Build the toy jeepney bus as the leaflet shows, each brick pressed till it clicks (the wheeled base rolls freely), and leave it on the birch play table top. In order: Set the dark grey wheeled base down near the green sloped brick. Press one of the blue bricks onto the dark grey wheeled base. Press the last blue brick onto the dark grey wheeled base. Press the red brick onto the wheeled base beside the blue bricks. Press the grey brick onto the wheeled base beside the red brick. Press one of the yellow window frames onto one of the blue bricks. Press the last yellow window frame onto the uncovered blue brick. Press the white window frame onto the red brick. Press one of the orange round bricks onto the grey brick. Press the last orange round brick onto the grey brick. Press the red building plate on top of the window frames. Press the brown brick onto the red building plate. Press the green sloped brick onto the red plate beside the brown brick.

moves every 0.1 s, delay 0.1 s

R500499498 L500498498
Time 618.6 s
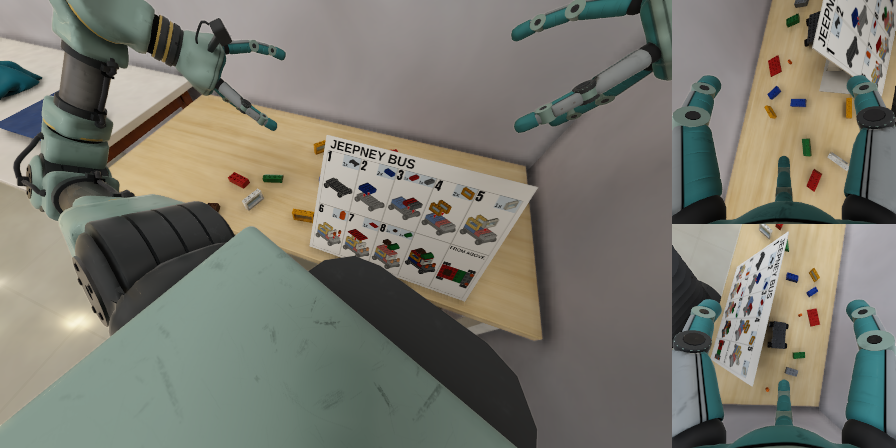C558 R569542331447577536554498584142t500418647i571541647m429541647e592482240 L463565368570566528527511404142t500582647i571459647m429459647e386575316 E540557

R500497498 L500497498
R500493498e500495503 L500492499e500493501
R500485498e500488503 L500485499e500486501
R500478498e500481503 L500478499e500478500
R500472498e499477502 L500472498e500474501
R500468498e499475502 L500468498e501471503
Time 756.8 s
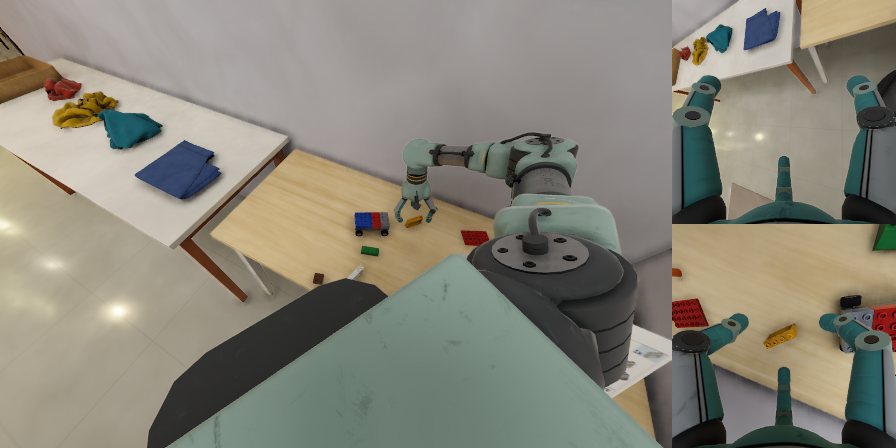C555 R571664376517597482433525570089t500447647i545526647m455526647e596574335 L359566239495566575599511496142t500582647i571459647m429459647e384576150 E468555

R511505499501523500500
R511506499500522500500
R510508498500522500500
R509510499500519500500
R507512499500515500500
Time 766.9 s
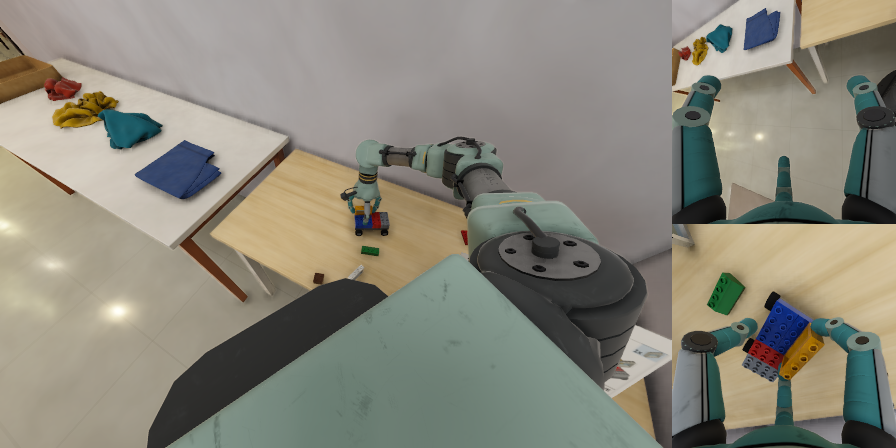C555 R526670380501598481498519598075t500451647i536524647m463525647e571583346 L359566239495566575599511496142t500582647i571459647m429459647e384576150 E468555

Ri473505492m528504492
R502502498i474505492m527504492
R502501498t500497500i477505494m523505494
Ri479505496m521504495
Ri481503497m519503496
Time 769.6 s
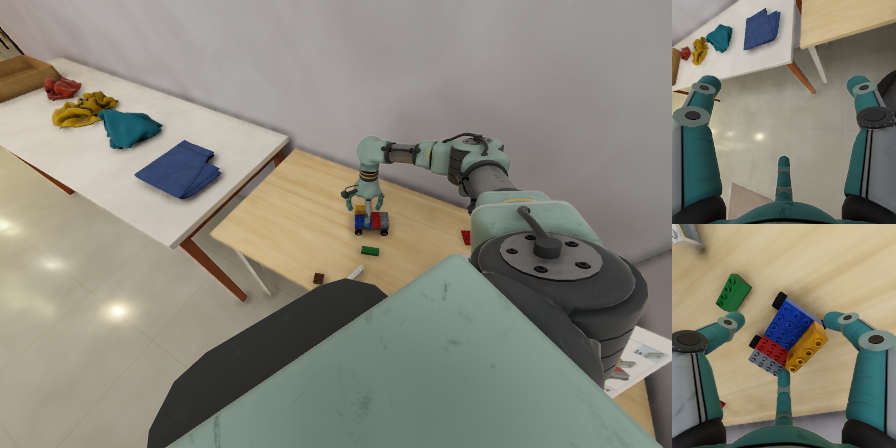C555 R526664379501598481498519598098t500443647i549529646m451528646e574580345 L359566239495566575599511496142t500582647i571459647m429459647e384576150 E468555

R501483499
hold
hold
hold
R504492490498501500500t500504500i496498500m504498500
R508485477495502500500t500508500i490494500m510495500
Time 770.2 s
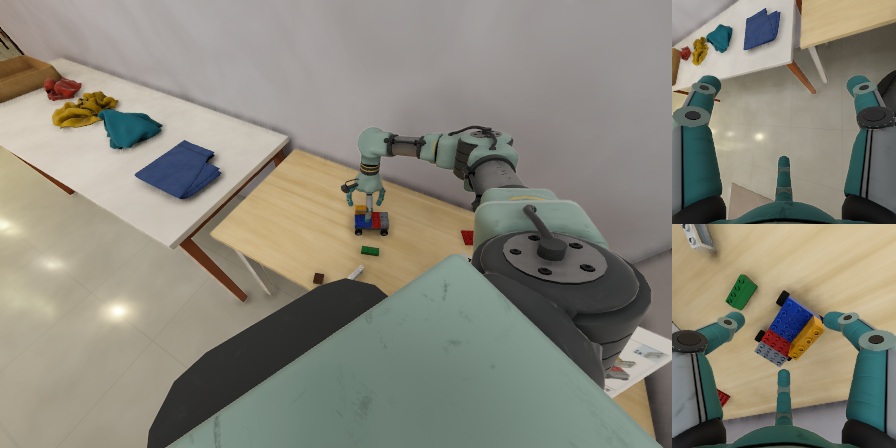C555 R526660379501598481498519598098t500443647i549529646m451528646e575577346 L359566239495566575599511496142t500582647i571459647m429459647e384576150 E468555

R513484461490504500500t500503500i497498500m503498500
R517489449487506501500t500507500i490494500m510494500
R519495442484507501500t500499500i502501500m498501500
R521499440484508501500
R520502439483508501500
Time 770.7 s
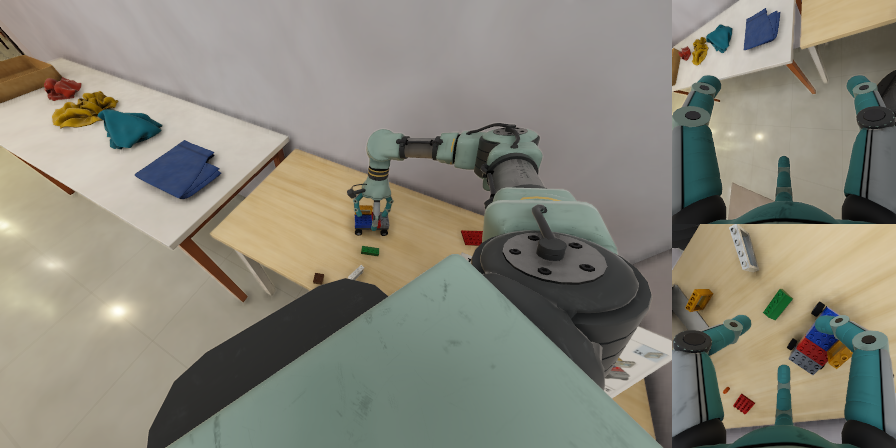C555 R532655360499594465505535594081t500450647i542524647m458524647e587574341 L359566239495566575599511496142t500582647i571459647m429459647e384576150 E468555

R520504440483507502500
R520506439483507502500
R521508439484507503500
R521509439484508503500
R520511440484508504500
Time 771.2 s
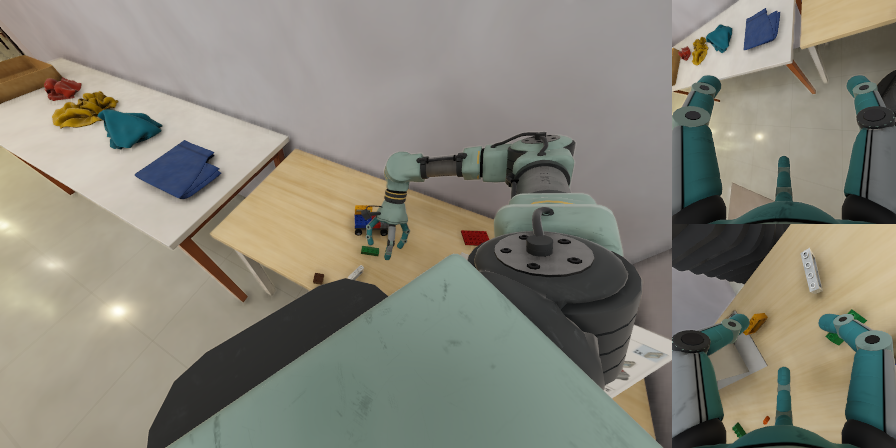C555 R541658330490581442514559580088t500448647i545526646m455526646e599573333 L359566239495566575599511496142t500582647i571459647m429459647e384576150 E468555

R519513441484508504500
R519517443485507504500
R517521452487506503500
R513523464490504503500
R507517479
